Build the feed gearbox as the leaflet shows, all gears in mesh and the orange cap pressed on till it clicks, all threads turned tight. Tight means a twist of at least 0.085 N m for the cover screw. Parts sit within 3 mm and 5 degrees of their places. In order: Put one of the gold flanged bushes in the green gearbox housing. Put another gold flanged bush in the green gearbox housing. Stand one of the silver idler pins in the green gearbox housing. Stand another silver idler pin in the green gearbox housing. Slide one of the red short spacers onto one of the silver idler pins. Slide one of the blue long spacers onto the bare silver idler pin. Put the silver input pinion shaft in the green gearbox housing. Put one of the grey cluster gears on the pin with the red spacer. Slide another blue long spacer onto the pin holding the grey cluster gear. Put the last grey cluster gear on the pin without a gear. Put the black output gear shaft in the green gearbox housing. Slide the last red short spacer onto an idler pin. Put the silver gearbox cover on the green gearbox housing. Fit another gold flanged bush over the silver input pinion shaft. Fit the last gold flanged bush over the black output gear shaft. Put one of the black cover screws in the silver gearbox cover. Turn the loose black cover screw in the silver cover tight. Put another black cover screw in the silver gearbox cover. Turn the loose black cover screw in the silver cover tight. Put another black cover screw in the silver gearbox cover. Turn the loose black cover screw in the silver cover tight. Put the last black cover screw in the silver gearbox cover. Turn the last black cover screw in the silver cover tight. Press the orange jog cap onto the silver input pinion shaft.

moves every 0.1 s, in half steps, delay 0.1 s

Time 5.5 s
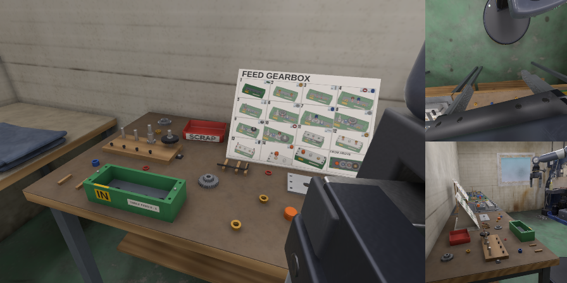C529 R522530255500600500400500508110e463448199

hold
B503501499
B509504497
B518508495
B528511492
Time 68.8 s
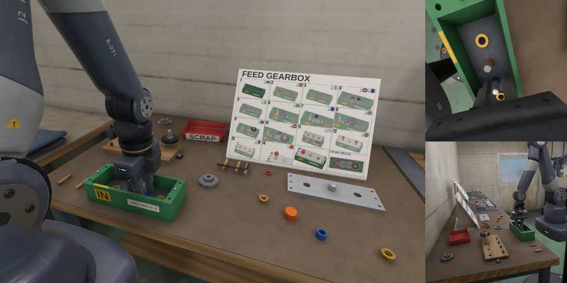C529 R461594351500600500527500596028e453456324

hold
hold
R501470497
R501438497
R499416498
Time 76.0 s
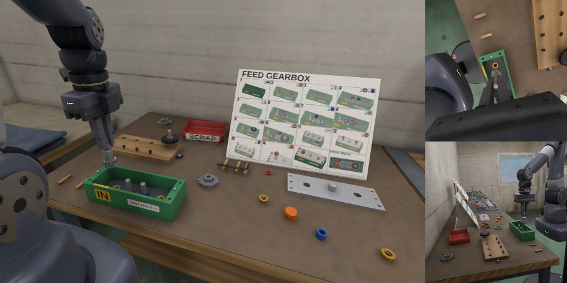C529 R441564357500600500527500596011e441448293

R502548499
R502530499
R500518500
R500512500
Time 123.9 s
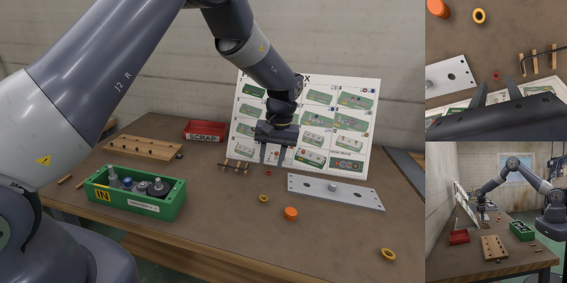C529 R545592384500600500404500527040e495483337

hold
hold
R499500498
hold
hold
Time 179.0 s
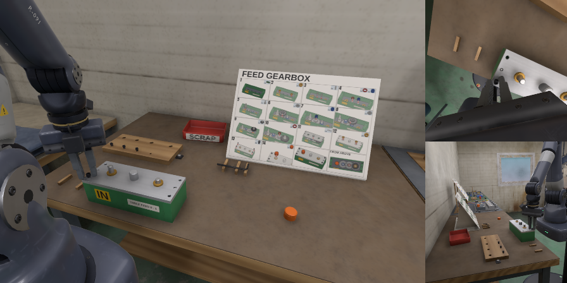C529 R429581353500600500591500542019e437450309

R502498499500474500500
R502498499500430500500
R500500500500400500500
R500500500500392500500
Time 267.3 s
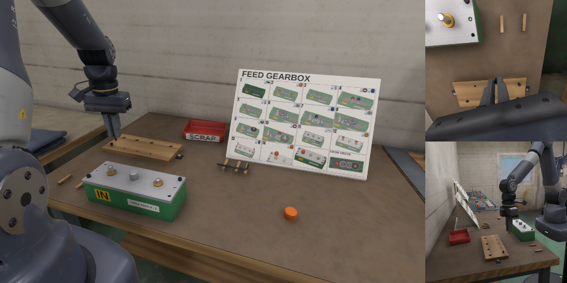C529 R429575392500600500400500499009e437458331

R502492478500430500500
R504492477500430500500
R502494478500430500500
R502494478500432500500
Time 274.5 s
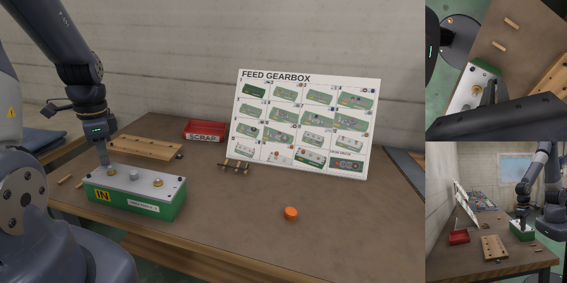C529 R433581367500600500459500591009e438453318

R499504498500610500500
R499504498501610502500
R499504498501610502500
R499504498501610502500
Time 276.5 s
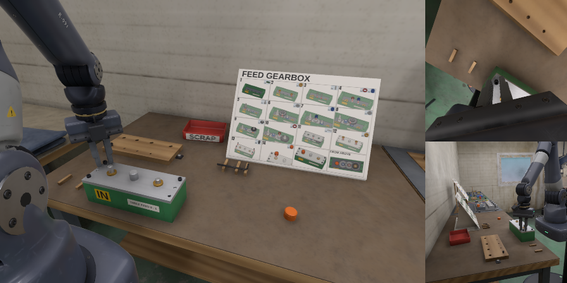C529 R432581366500600500576500565017e438453318

R502500499500390500500
R499498498500390500500
R499498498500390500500
R502500499500392500500
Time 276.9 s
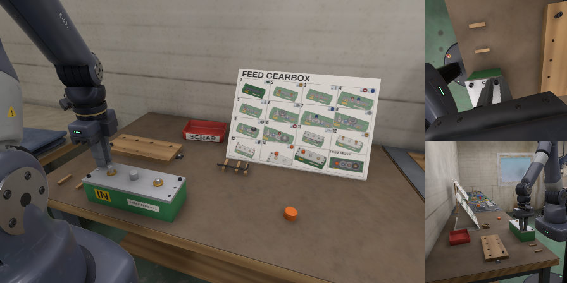C529 R432581366500600500503500600017e438453318

R502500499500390500500
R502500499500390500500
R501498497500390500500
R502500499500390500500
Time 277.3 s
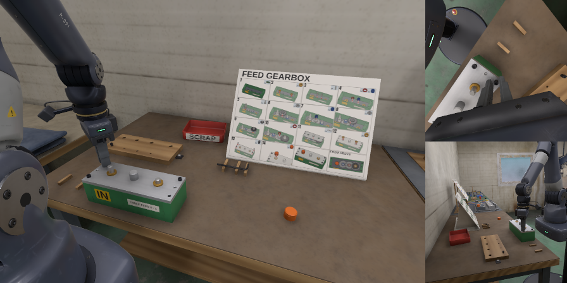C529 R432581366500600500428500569017e438453318

R500500500502390499500
R500500500502390499500
R501498497499390498500
R501500497499390498500
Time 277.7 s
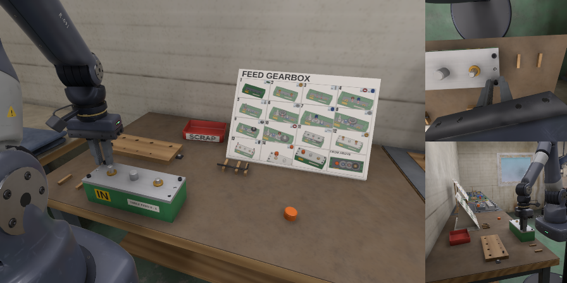C529 R432581366500600500400500493017e438453318

R500500500500392500500
R502500499500390500500
R502498499500388500500
R502498499500390500500
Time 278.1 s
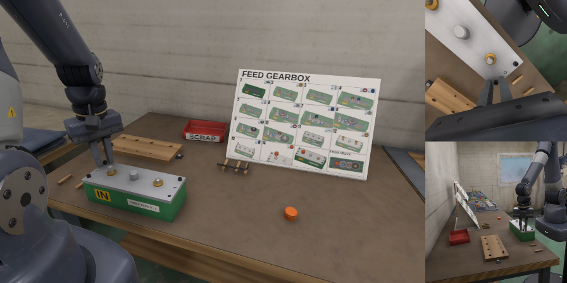C529 R432581366500600500438500421017e438453318

R500500500500390500500
R500500500502390499500
R502500499502390499500
R501500497500390500500
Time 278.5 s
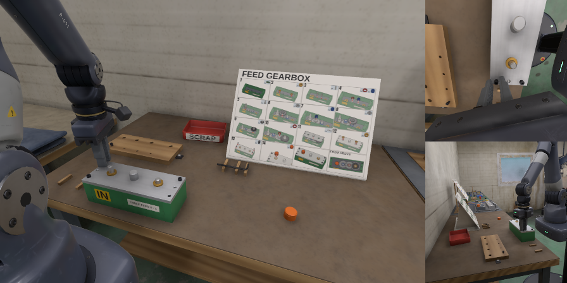C529 R432581367500600500518500402017e438453318

R501500497500392500500
R502498499500390500500
R502498499500416500483
R500500500500460500500
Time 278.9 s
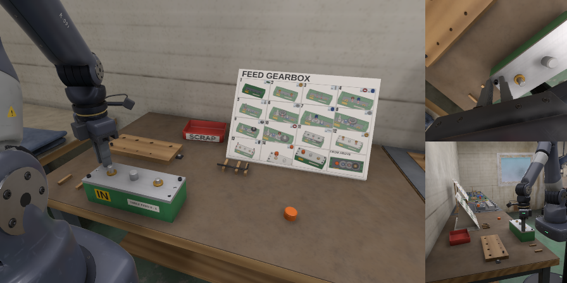C529 R432581366500600500583500445015e438453318

hold
hold
R499500498502526499500
R499500498500570500500
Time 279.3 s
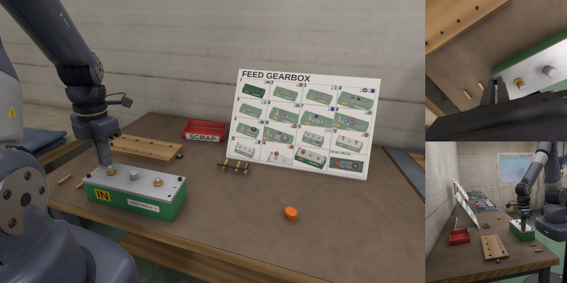C529 R432581366500600500587500451008e438453319

R499500498500600500500
R499500498501608502500
R501500497501610502500
R501500497499612503500
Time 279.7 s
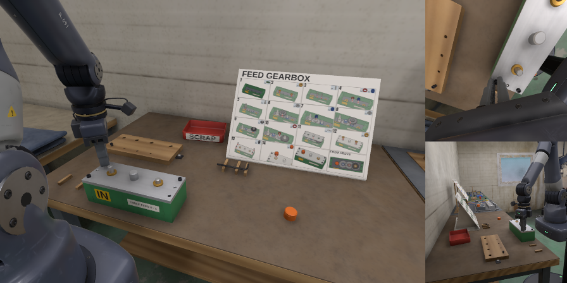C529 R432581366500600500532500405008e438453318

R501500497498610501500
R501500497500610500500
R501500497500610500500
R501500497499610503500
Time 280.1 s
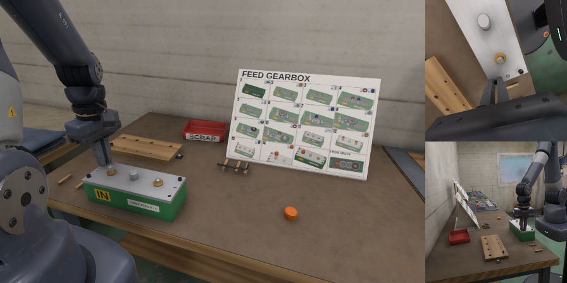C529 R432581367500600501451501413008e438453318

R501500497499610503500
R499500498500610500500
R499500498500608500500
R499500498499610503500
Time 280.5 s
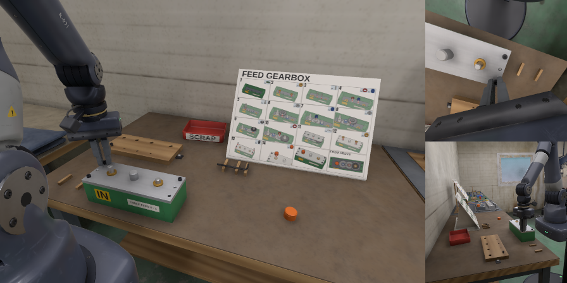C529 R432581367500600500405501468008e438453318

R499500498499610503500
R499500498501612502500
R499500498500610500500
R499500498501610502500
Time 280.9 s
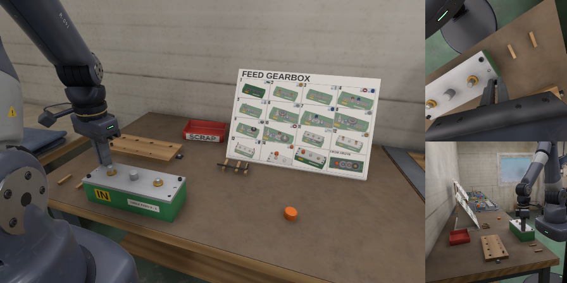C529 R432581367500600500419500558008e438453318

R499500498501608502500
R499500498501608502500
R499500498501610502500
R499500498501610502500
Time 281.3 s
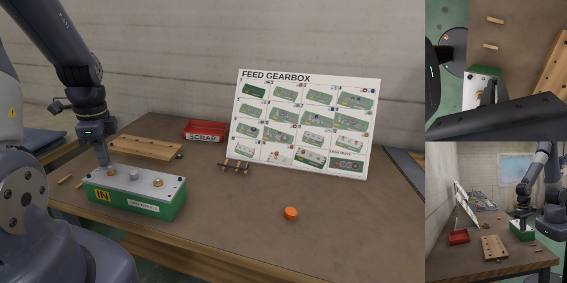C529 R432581366500600500488500599008e438453318

R499500498499610503500
R499500498499610503500
R499500498500610500500
R499500498500610500500
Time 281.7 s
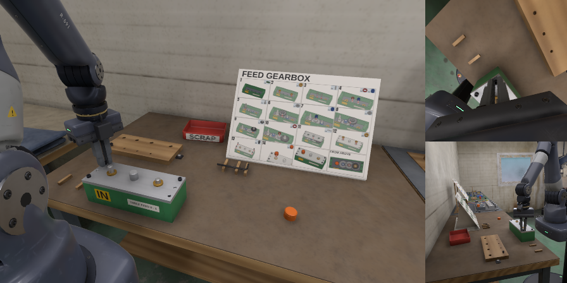C529 R432582366500600500566500575008e438453319

R499500498501584502500
R499500498500542500500
R499500498500510500500
hold
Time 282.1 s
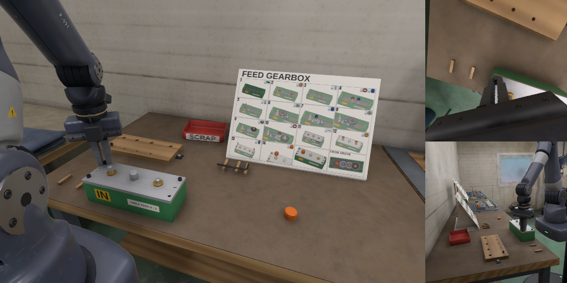C529 R432582366501600500594499535008e438453319

hold
R499500498500500500510
R499500498500500500509
hold
hold
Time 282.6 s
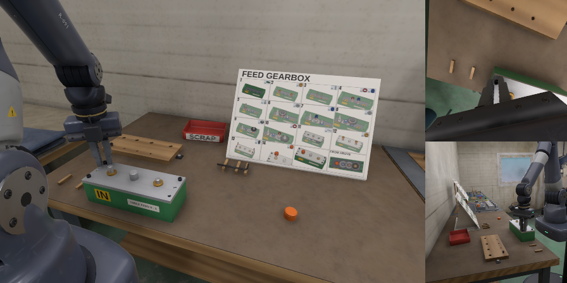C529 R432582366501600500594499534017e438453319

R502498499500474500500
R502498499500430500500
R502500499500400500500
R500500500500390500500
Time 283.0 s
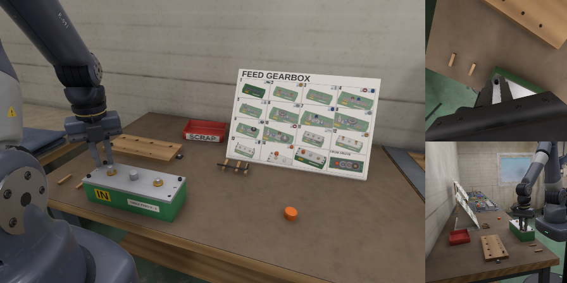C529 R432582366500600500583500556017e438453318

R500498500500390500500
R502498499500390500500
R502500499500390500500
R502500499500392500500
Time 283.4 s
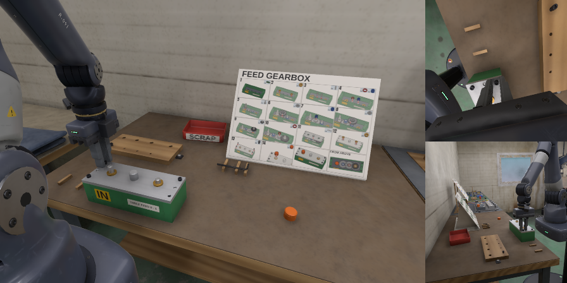C529 R432581366500600500513500599017e438453318

R502498499500390500500
R501498497500388500500
R499500498500390500500
R500500500500390500500
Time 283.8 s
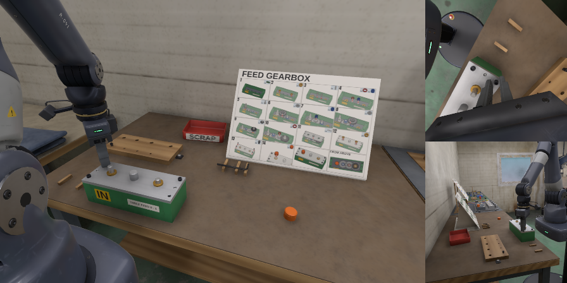C529 R432581366500600500435500576017e438453318

R502500499500390500500
R502498499500390500500
R502498499502392499500
R502500499502390499500
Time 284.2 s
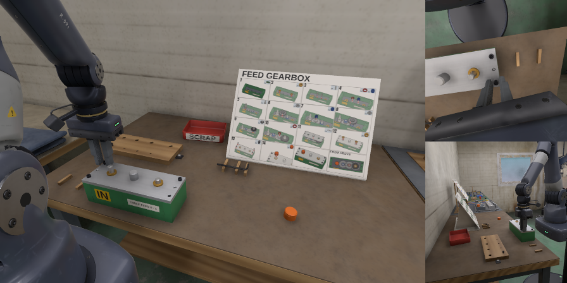C529 R432581366500600500400500503017e438453319

R501500497499390498500
R499500498499390498500
R500498500500390500500
R502498499500390500500
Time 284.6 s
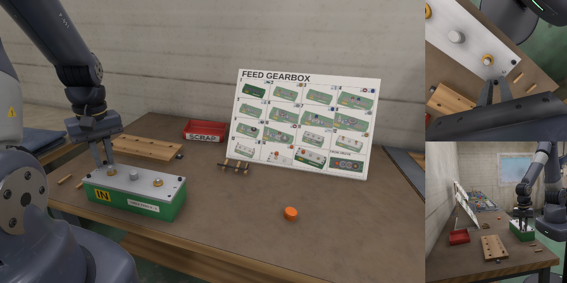C529 R432582366500600500431500428017e438453319

R502498499500390500500
R502500499500390500500
R502500499502390499500
R500500500502388499500
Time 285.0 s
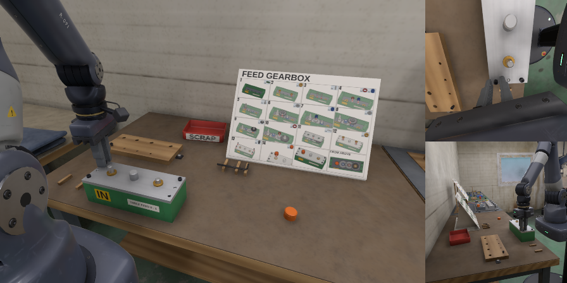C529 R432581366500600500506500400017e438453319

R499498498500390500500
R501498497500390500500
R502500499500416500483
R502500499500460500500
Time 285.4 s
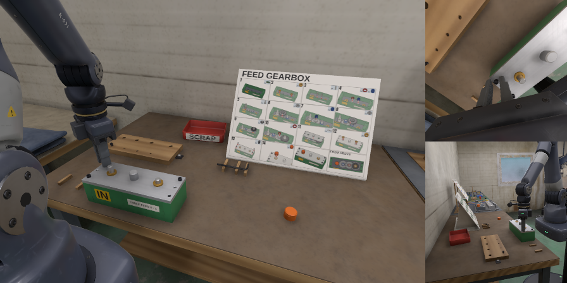C529 R432581366500600500579500438017e438453318

R502500499500490500500
hold
R500498500500526500500
R500498500500570500500
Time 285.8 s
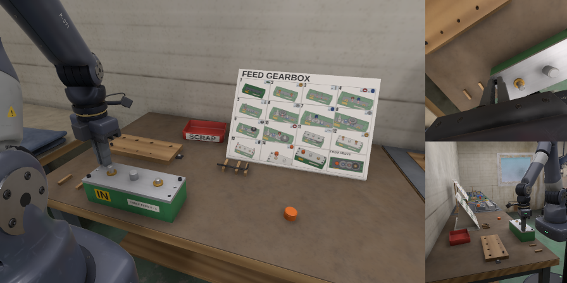C529 R432581366500600500589500454008e438453319

R500498500500600500500
R502498499500608500500
R502498499500608500500
R501498497500610500500
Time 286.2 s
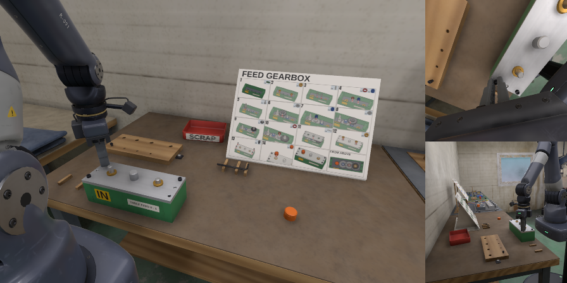C529 R432581366500600500541500409008e438453319

R501498497500610500500
R501498497500610500500
R501498497501610502500
R501498497501610502500
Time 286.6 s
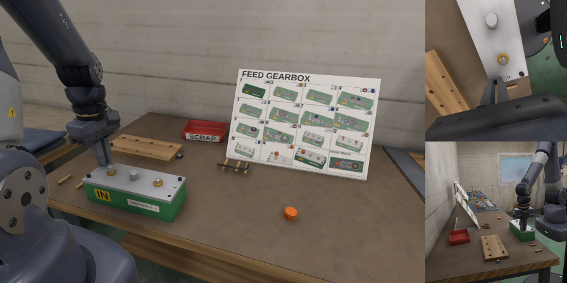C529 R432582367500600500460500408008e438453319

R501498497500610500500
R501498497498610501500
R501498497499610503500
R501498497501610502500
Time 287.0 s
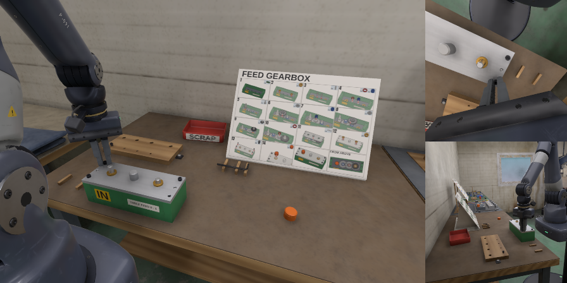C529 R432582367500600500405500468008e438453319

R501498497500610500500
R499498498498610501500
R499498496499610503500
R499498498501612502500
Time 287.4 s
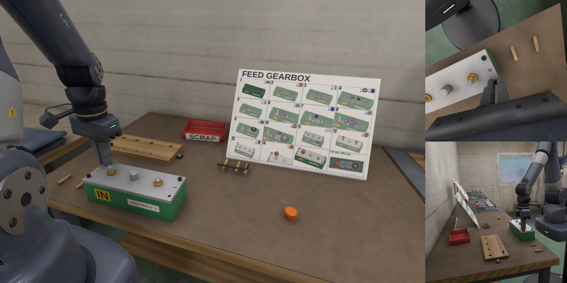C529 R432582367500600500412500548008e438453319

R499498498500610500500
R499498498500608500500
R499498498501610502500
R499498498501612502500
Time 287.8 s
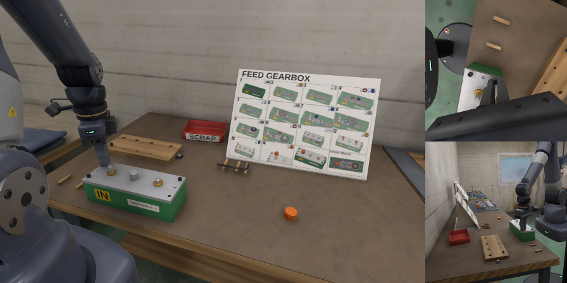C529 R433582366501600500477500597008e438453319

R499498498501610502500
R499498498501608502500
R499498498501610502500
R499498498500612500500
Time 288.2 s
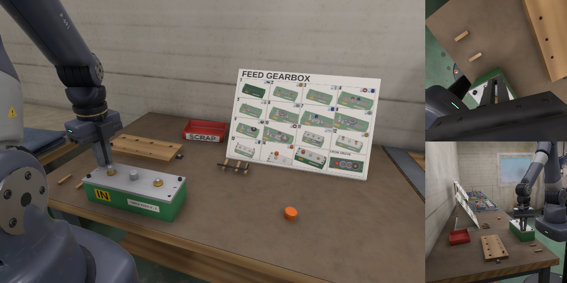C529 R432582366500600500557500582008e438453319

R499498498500586500500
R499498498500540500500
hold
hold
